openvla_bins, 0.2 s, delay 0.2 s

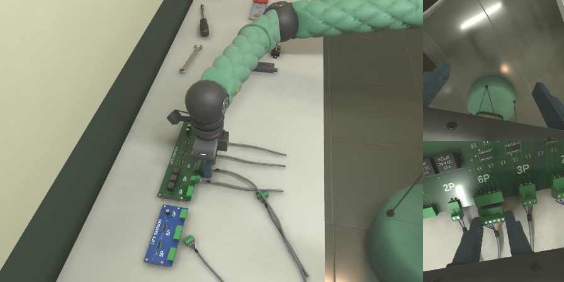R -4 61 910, 3 68 73, 20 -72 67, 30. L 393 224 515, 3 68 73, -56 -60 58, 110. Camera 1532, -2 -68 -73

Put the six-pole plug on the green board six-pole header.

125 127 129 128 129 127 0 128 128 128 128 128 128 255
